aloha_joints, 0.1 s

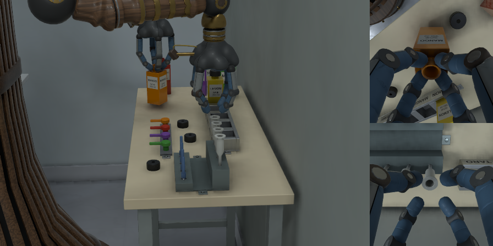R joints 64 25 -86 90 24 -91 -22, 593 -247 175, 0 0 -100, 71 71 0, 41, tips 0 -31 179, 30 0 179, 0 30 179, -30 0 179. L joints -71 -30 50 109 22 -89 -55, 431 285 158, 0 1 -100, -19 98 1, 21, tips 0 20 178, 21 0 178, 0 -20 179, -20 0 178. Torso joints 713. Base. Camera 458 -1734 656, 3 94 -34, 100 -4 -1
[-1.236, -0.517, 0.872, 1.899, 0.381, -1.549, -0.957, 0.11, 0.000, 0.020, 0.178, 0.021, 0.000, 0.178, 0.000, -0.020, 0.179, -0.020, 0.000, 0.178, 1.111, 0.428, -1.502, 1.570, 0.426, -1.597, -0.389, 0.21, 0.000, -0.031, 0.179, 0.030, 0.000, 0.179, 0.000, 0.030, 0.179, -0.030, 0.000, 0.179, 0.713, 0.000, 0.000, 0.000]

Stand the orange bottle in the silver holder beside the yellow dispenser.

[-1.249, -0.452, 0.881, 1.931, 0.327, -1.624, -0.878, 0.03, 0.000, -0.006, 0.161, -0.016, 0.001, 0.152, 0.001, 0.016, 0.152, 0.015, 0.000, 0.152, 1.111, 0.429, -1.501, 1.569, 0.427, -1.596, -0.390, 0.21, 0.000, -0.031, 0.179, 0.030, 0.000, 0.179, 0.000, 0.030, 0.179, -0.030, 0.000, 0.179, 0.713, 0.000, 0.000, 0.000]
